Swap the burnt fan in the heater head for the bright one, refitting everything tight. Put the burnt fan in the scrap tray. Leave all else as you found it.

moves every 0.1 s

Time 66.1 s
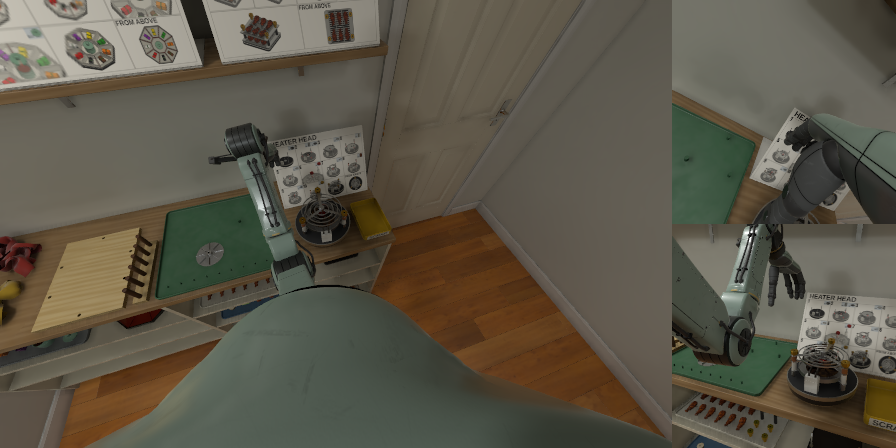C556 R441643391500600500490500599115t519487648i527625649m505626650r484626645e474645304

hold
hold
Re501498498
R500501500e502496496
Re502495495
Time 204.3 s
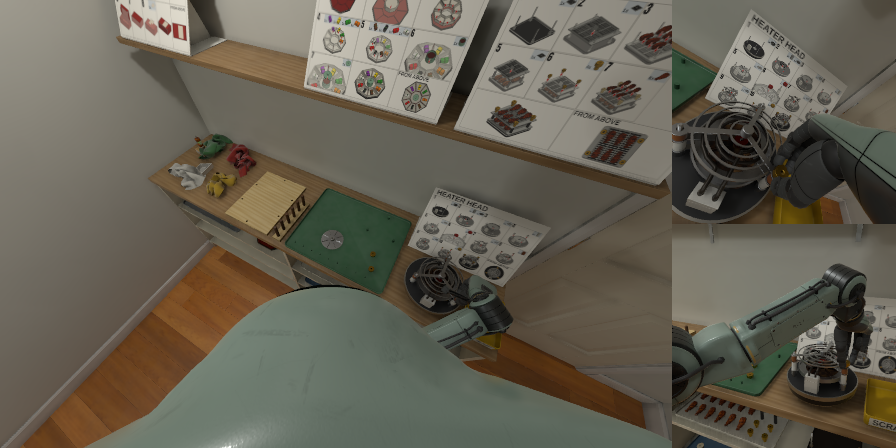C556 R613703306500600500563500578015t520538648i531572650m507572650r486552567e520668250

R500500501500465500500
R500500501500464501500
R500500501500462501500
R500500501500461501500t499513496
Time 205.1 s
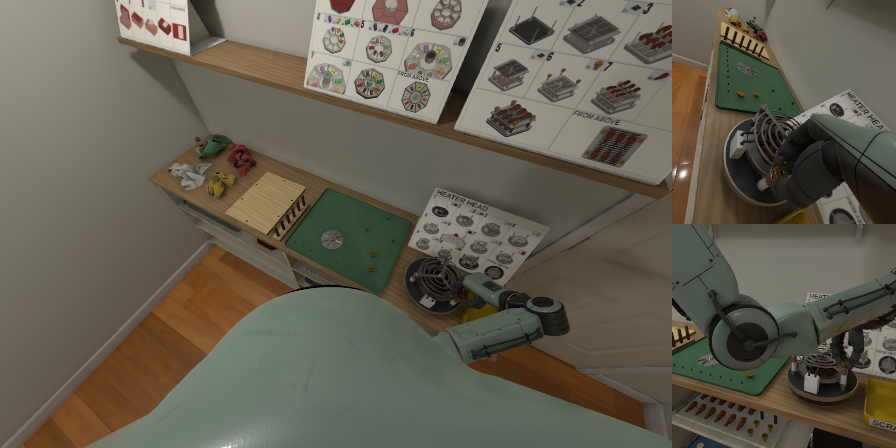C556 R613703306500600501460499592015t520538648i531572650m507572649r486552567e548657256

R499500501499488500500
hold
hold
Rt499508498i499497499m501497499
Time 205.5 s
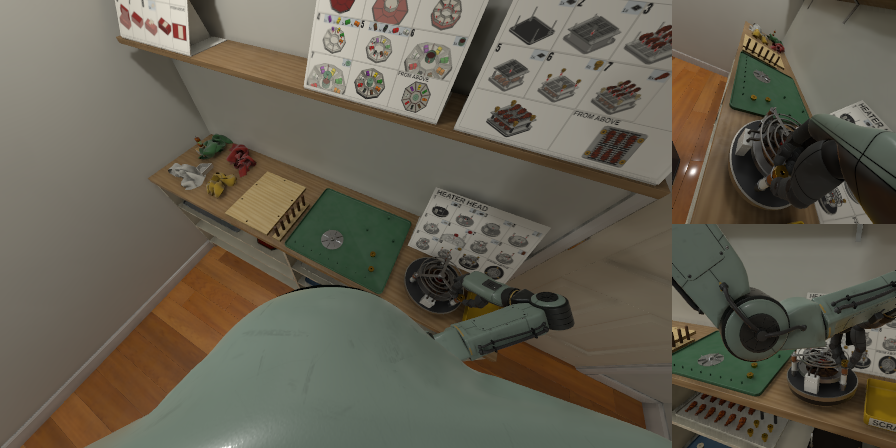C556 R613703306500600500450500587015t519538648i531572649m507572649r486552567e551656258

R499500501500503500500t500502500i500499500m500499500
R499500501500511500500t500499500i500501500m500501500
R499500500499520500500
R499501500499529500500t500500499i500501500m500501500
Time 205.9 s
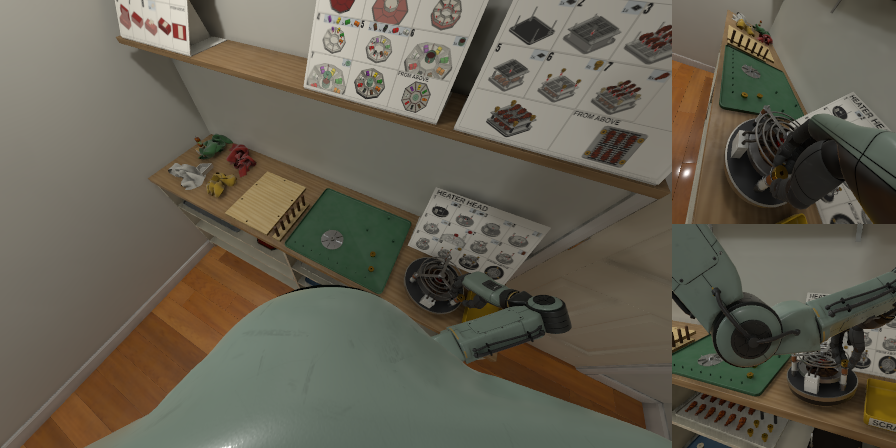C556 R613703306500600500465500594019t519535649i531573650m507573650r486552567e547658256

R500501500500536500500t501500500i500501500m500501500
R500500500501539500500t501498500i500504500m500504500
R499500500500539500500t501496500i500507500m500508500r500498504
R499500500500538499500r501497508
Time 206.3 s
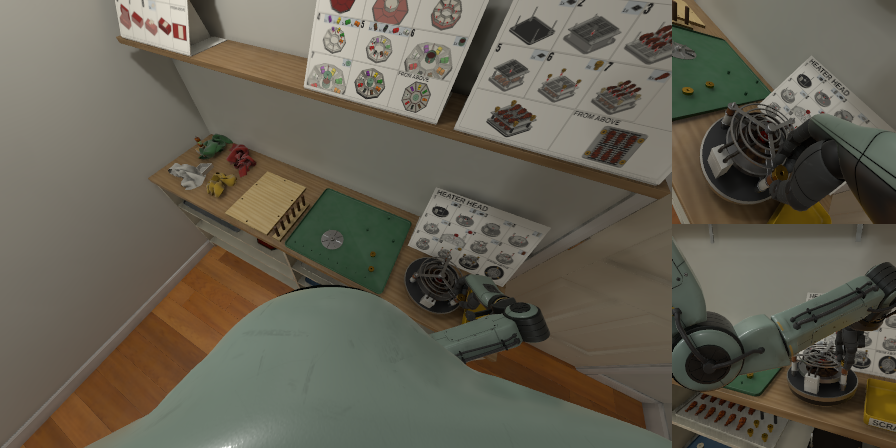C556 R613703306499600500520500598026t519533649i531577650m507577650r486552568e532665252

R499501500500538499500t500498500m501504500r501497508
R500501500500536499500r500499507
R500500500500534499500r500499505
R500500500500533499500i499500500
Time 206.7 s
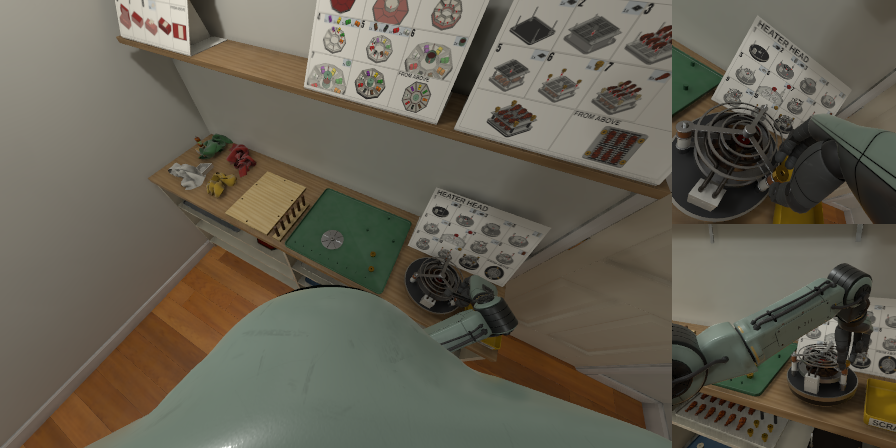C556 R613703306499600501568500573031t519531649i531581650m508581650r486549578e519668250

R500500500499532499500
R500500500499531500500
R499500500500531500500
R500501500499531499500
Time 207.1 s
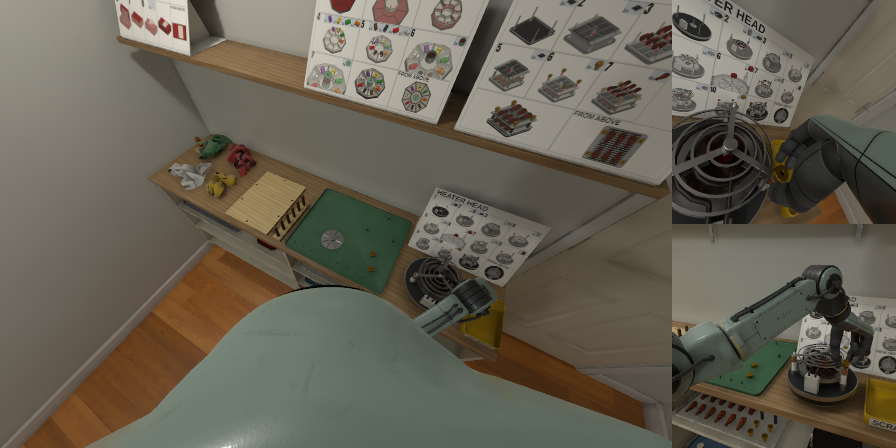C556 R613703306499600501594500533031t519531649i530581650m508581650r487548579e514669250

R500501500499531499500
R500500500499533500500
R500500500499534500500
R500500501499536500500
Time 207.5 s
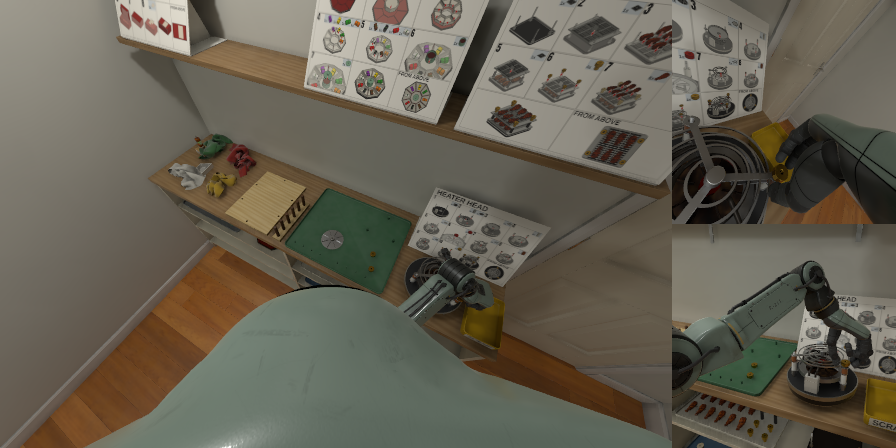C556 R613703306500600501599500484031t519531649i530581650m508581650r487548579e517668255

R500500501499538500500
R500499500499539500500
R500499500499537501500
R500500501499531501500
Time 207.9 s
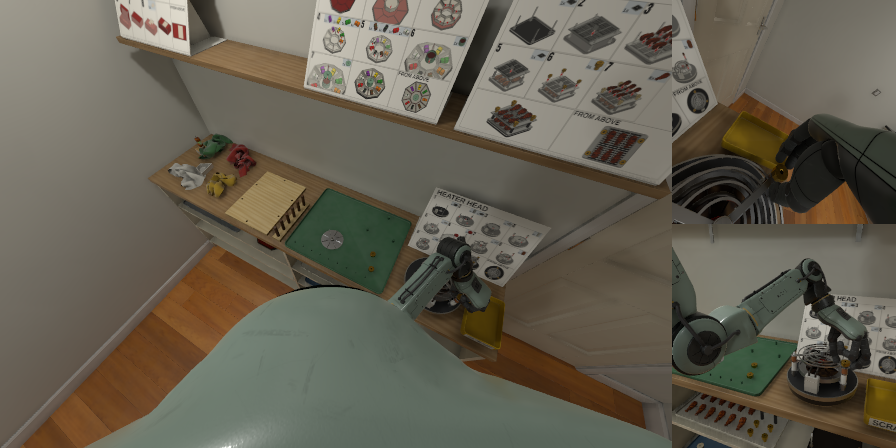C556 R613703306501600501574500433031t519531649i530581650m508581650r487548579e525664265

R500500501499523501500
R500499500499512501500
hold
hold
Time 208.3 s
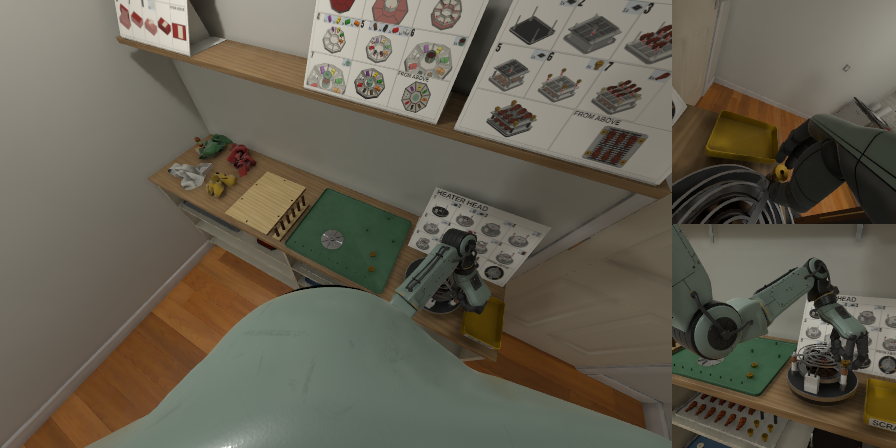C556 R613703306500600500558499418031t519531649i530581650m508581650r487548579e530662270

hold
Rt500503500i500498500m500498500
R500501500t500506500i500496500m500495500
Ri500496500
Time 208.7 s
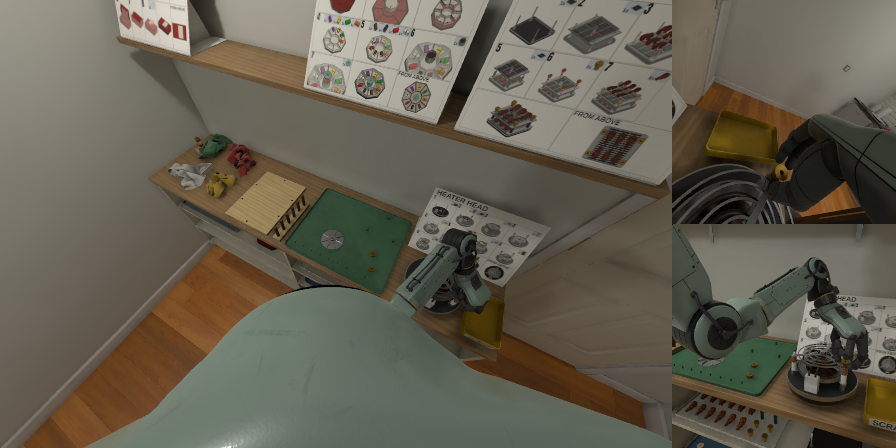C556 R613703306500600500558500419027t520533649i530579650m508579650r487548579e530662271

R500500500500499500500t500505500i500496500m500495500
Rt500505500i500496500m500495500
Rt500499500i500496500m500495500
Rt500499500i500498500m500500499
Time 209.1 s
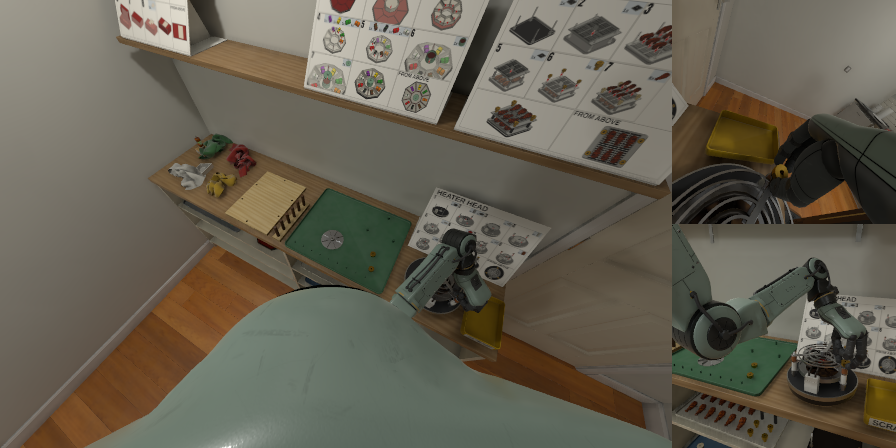C556 R613703306500600499559499419019t520536649i531574650m508574651r487548579e530662270

R500500500500498500500t500507498m500498498
R500500500500489500500t501513497i500497499m500496498r500500497
R499500500500480500500t501517495i499495498m499493498r500500496
R500500499501471500500t501515496
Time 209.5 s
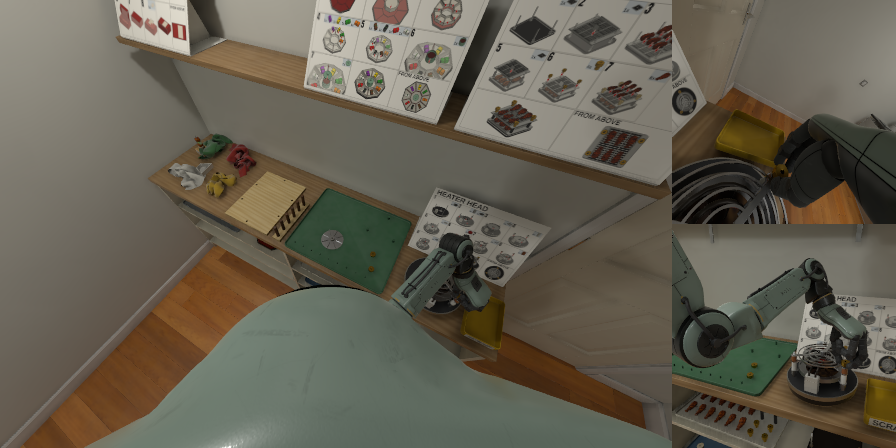C556 R613703306500600499575500433016t520539648i531574650m508574650r487548576e527663267

R500500499501464500500i499494498r500500497
R500499499500461499500r500500497
R500500499500462499500r500500497
R500500500501464500500r500501497
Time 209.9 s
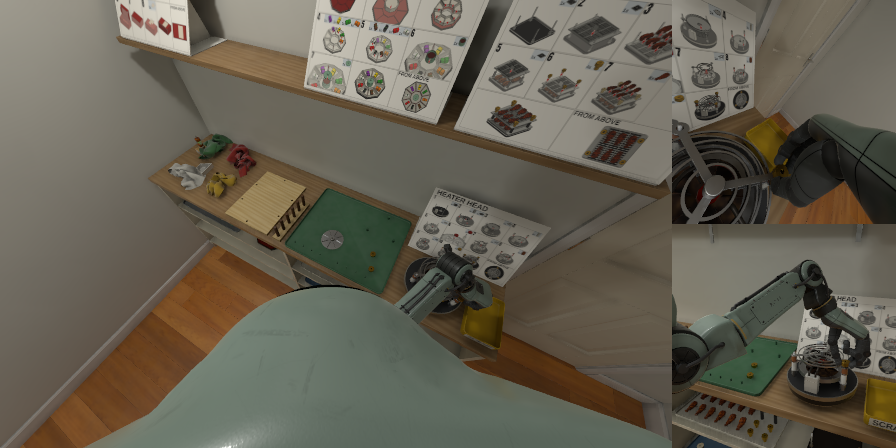C556 R613703306500600499599500485016t520539649i531574650m507573650r487548573e518667256

R500500500501465500500r500501497
R501500500501467499500
R501500500501468499500r500501497
R500500500501469500500
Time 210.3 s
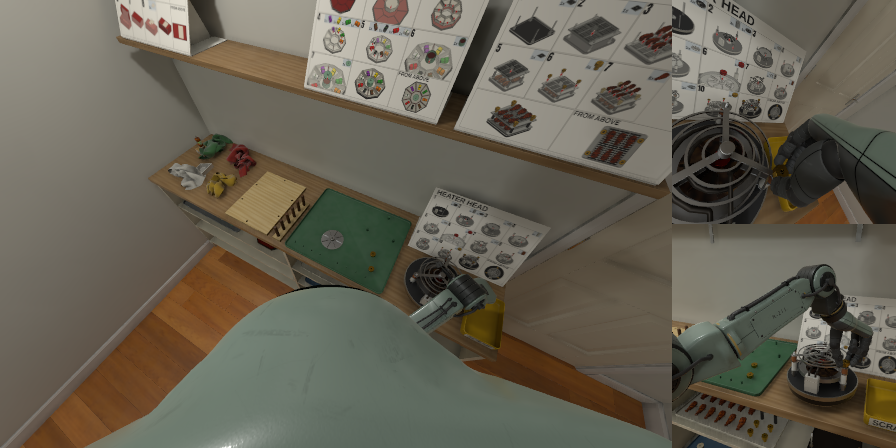C556 R613703306500600500594500534016t520539649i531573650m507573650r487550569e514669251

R501500500500469500500
R501500501500469500500t500514496r500502499
R500500501501469500500
R500500501501468501500
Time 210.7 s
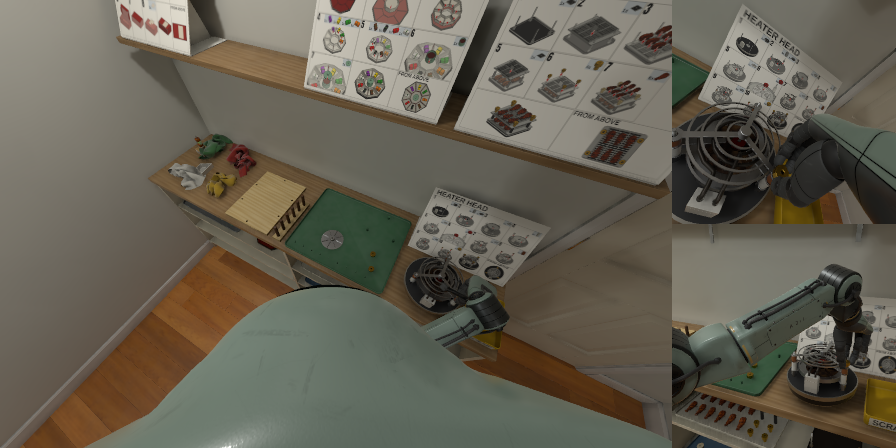C556 R613703306501600500568499574016t519539649i531573649m507573650r487552568e517668250

R501500501500467501500
R500500501500465500500
R500500501500464500500
R500500501500462501500
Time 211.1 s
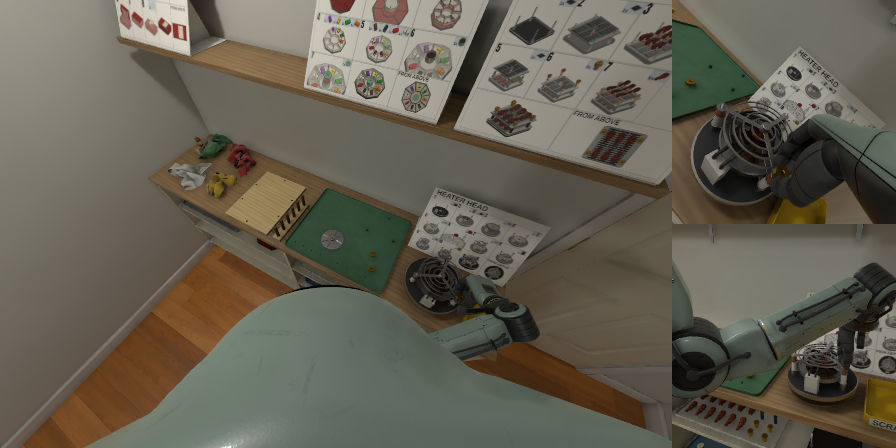C556 R613703306501600500521499598016t519539649i531573649m507573650r487552568e529666251

R500500501500461501500
R500500501499461501500
R500500501499463501500
R499500501499469501500
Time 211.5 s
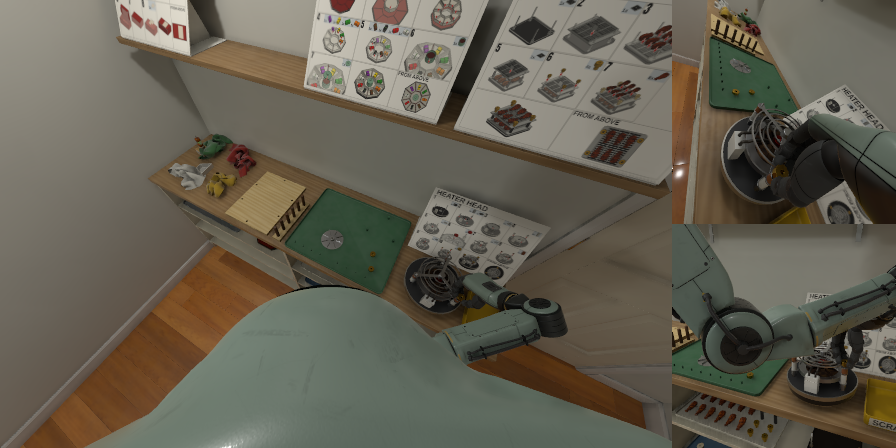C556 R613703306501600501465500594016t519538649i531573649m507573650r487552568e545659255

R499500501499477501500
R499500501499488501500
hold
hold
Rt500509498i499496499m500497499
